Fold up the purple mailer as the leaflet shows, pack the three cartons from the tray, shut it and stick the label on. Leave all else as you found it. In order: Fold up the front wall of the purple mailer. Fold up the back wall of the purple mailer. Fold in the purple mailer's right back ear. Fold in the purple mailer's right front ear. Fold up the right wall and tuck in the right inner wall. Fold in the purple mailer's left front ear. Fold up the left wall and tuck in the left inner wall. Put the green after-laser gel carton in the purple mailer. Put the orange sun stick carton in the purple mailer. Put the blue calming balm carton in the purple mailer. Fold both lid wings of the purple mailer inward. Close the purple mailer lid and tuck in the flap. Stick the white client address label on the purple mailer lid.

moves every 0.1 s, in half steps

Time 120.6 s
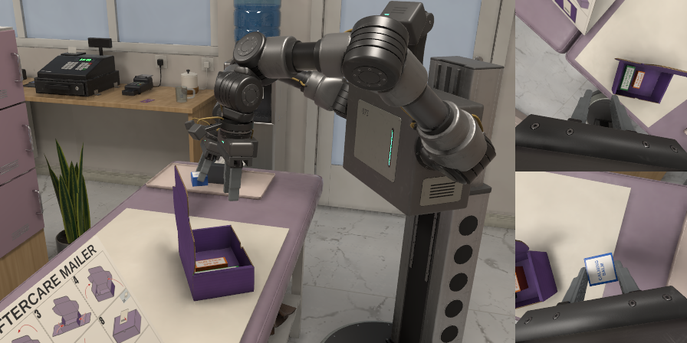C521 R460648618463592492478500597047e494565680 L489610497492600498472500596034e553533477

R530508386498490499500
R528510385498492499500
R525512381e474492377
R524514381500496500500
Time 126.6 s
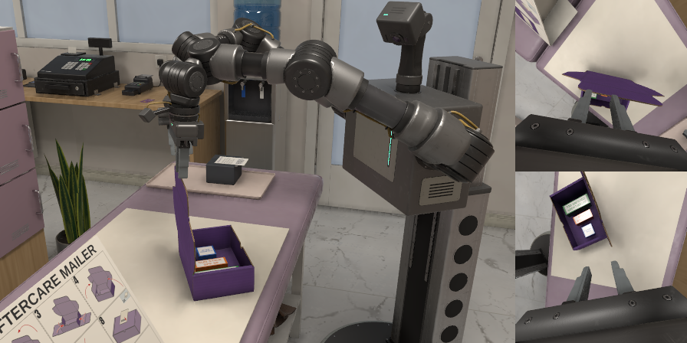C521 R450618587508596472401504485037e493547649 L460609527493600497472501596034e532549525

R449490482488470506500
R469496490494482504500
hold
R500500500499500502500
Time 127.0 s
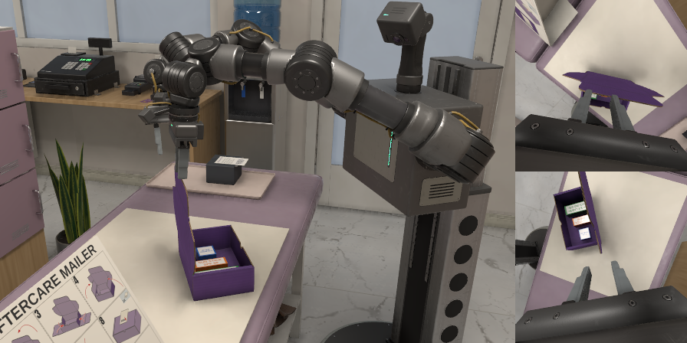C521 R443617585510594469404501471037e493548642 L459609527492600497472500596034e532549525

hold
hold
hold
hold
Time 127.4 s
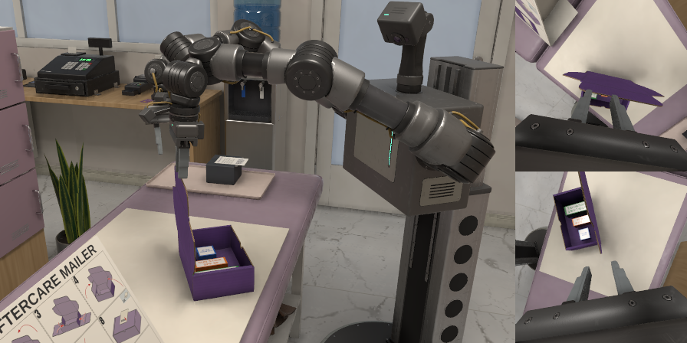C521 R443617585509594468404500471037e492548642 L459609526492600497472500596034e532549525

L504518500
L508536502
L508538502
L505528503
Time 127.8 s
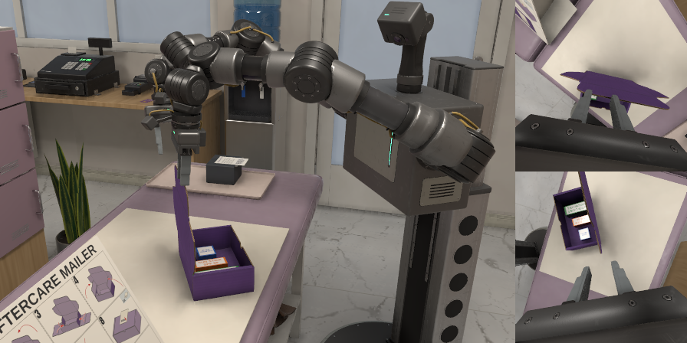C521 R443617585509594468404500471037e492548642 L460615527492600497472500596034e531549521

L514514504
L527510508
R500500500 L531512510
L531514510500500500500
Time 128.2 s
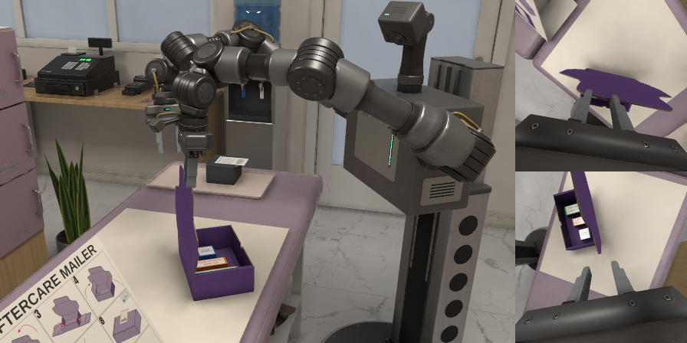C521 R444617585509594468404500471037e492548642 L465616528492600497471500596034e532546514

L529518509
L529520509
L527524508e509490467
L527530508e512488470
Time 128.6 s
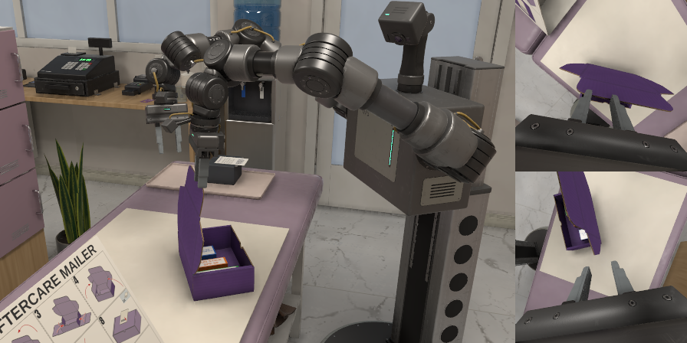C521 R444616585509594468404500471037e492548642 L471616530491600497471500596034e535543507

L529538509
L527548508
L517556506
L510560502
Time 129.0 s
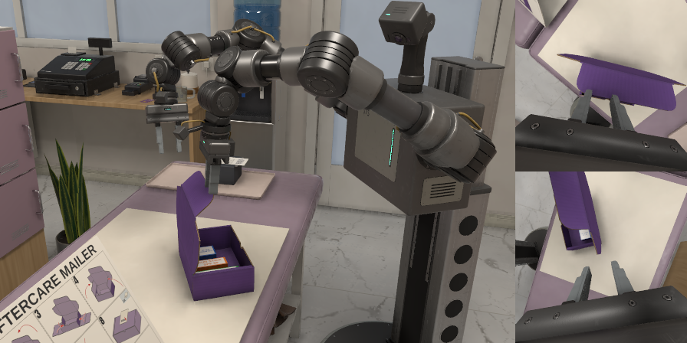C521 R444616585509594468404500471037e492548643 L476622531491600497471500596034e536543502

L504554502
L500550500
L492546498
L485546495
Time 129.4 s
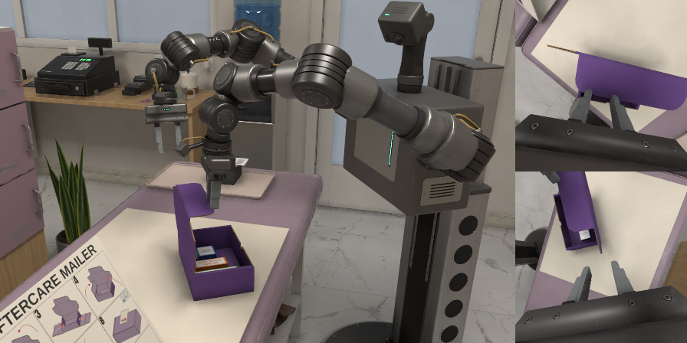C521 R444616585509594468404500472037e492548642 L476632531492600497471500596034e533548500

L480546495
L480544495
L486530496
L496512498
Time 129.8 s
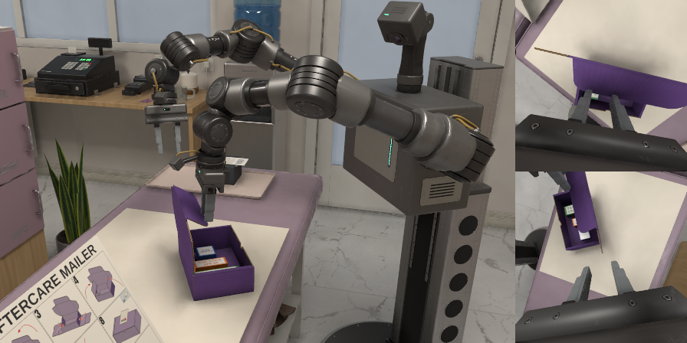C521 R443617585509594468404500471037e492548642 L473639530492600497471500596034e530553501

L520488500
L541472497500502500500
L551462486502510501500
L547460471504520500500
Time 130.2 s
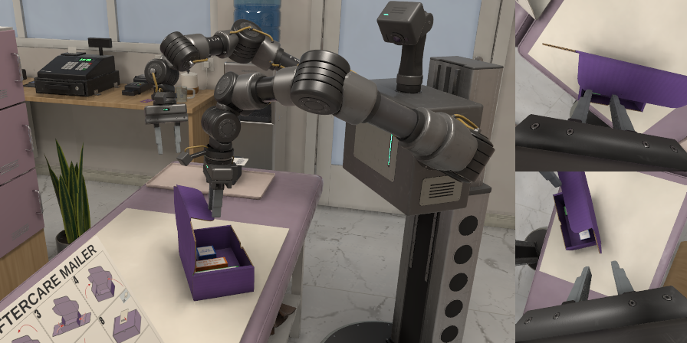C521 R443617585509594468404500472037e492548643 L479634530491600498474500597034e534549495

L532464460505530498500
L518470453505536498500
L512474452504540500500
L512472451504540500500
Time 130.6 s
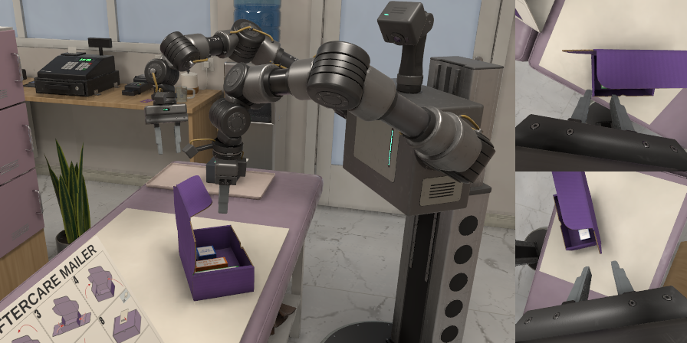C521 R443617585509594468404500471037e492548642 L483628521491600503496497600034e540544485

L512474451504540500500
L511472450504540500500
L510474451504540500500
L510476451504540500500
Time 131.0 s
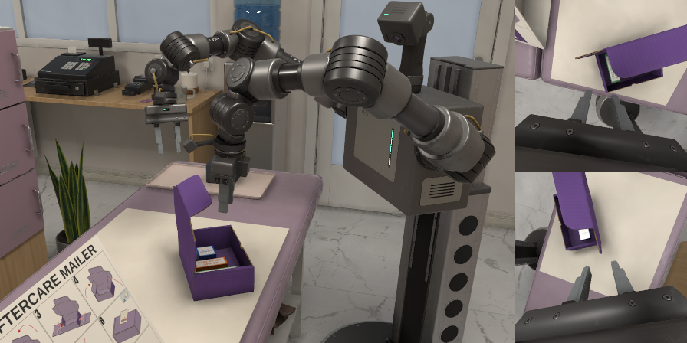C521 R443617585509594468404500471037e492548642 L486623512493599508524494597034e546541477

L506478454506538501500
L500484458505538503500
L490492464505538504500
L480502473504538506500
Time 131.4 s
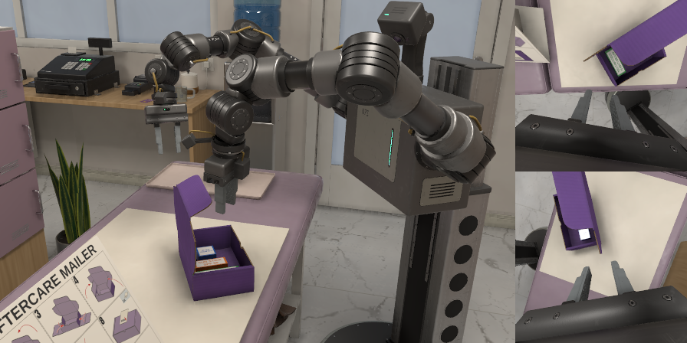C521 R443617585509594468404500471037e492548642 L486619503494599514549491587034e550539473

L470510479505538509500
R498504499 L461516484506538510500
R491526487 L458520487506538512500
R479550474 L455522487506538512500
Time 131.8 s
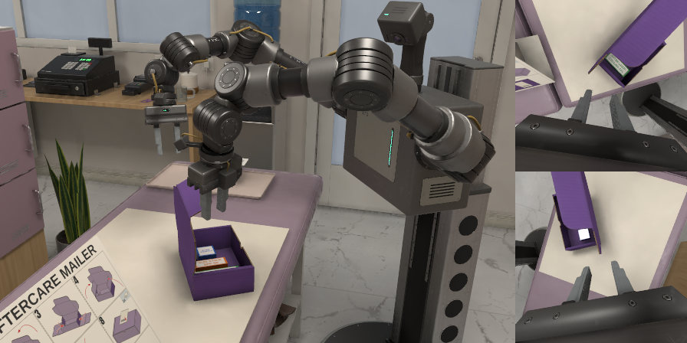C521 R443618584509594468404500472037e492549642 L479622500493598519570491571034e547542474

R472566467 L455522487506538512500e475534501
R472564467 L455522487506538512500e472540502
R483542479502500501500 L457522488506538512500e475538506
R495516491 L461520488506536512500e475534510
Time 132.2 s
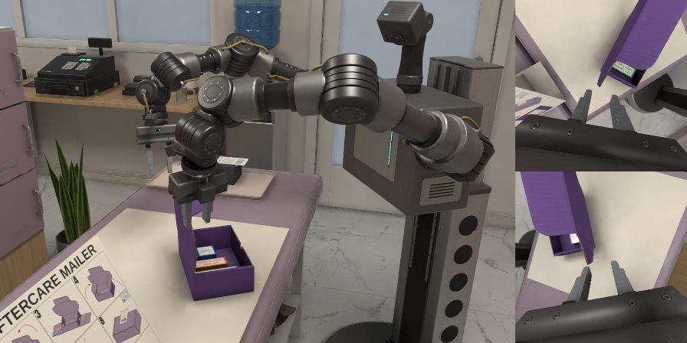C521 R438630578510595469404501471037e489557633 L470627497491596525586495550034e542549475

R500500500 L475512492505522509500e481524507
hold
hold
L500498500500500500500
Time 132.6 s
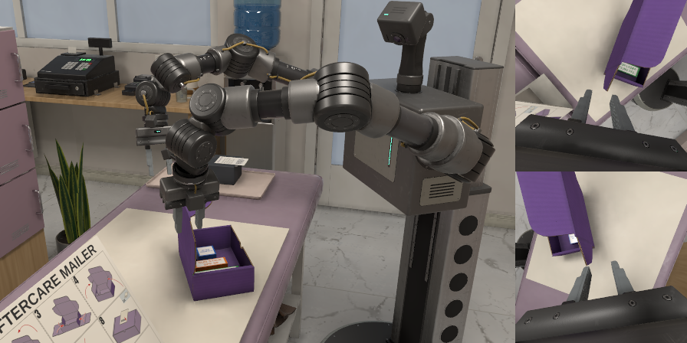C521 R438630578509595469404500471037e489557633 L467628496490595528591497541034e540552476

hold
hold
hold
B496500500
